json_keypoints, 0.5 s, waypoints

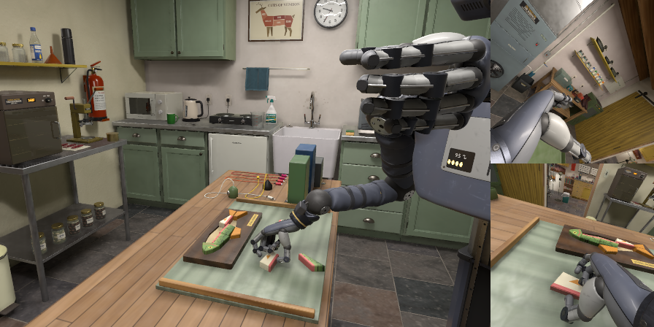R 315 -395 843, 35 18 -92, 51 -86 3, 28, tips 16 17 107, 16 77 108, 7 44 75, -10 40 66, -21 39 60. L 572 78 1370, 77 -63 -1, -63 -77 12, 96, tips 15 12 123, 21 -106 124, 4 -106 125, -13 -107 122, -28 -104 102. Base. Camera 826 288 1358, -51 -82 -26, -85 53 1
{"right": {"points": [273.1, -416.6, 953.0, 302.5, -374.4, 841.9, 327.2, -416.0, 843.2], "thumb": [15.9, 16.9, 106.6], "index": [16.0, 77.1, 107.7], "middle": [6.5, 43.5, 74.6], "ring": [-9.8, 39.9, 66.1], "little": [-21.5, 38.9, 60.1]}, "left": {"points": [479.4, 154.6, 1372.0, 535.6, 33.8, 1377.1, 608.6, 123.0, 1363.7], "thumb": [15.0, 12.0, 123.1], "index": [21.1, -105.6, 124.2], "middle": [4.0, -106.2, 125.3], "ring": [-12.6, -106.9, 121.5], "little": [-28.2, -104.4, 102.2]}, "base": [0.0, 0.0, 0.000]}

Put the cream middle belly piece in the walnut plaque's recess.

{"right": {"points": [273.1, -416.6, 953.2, 305.2, -379.0, 842.2, 324.4, -411.3, 843.2], "thumb": [16.5, 23.2, 106.7], "index": [16.9, 67.3, 107.8], "middle": [6.5, 43.6, 74.7], "ring": [-10.6, 40.0, 66.1], "little": [-21.2, 38.9, 60.4]}, "left": {"points": [479.4, 154.7, 1372.0, 535.6, 33.9, 1377.1, 608.6, 123.1, 1363.7]}}
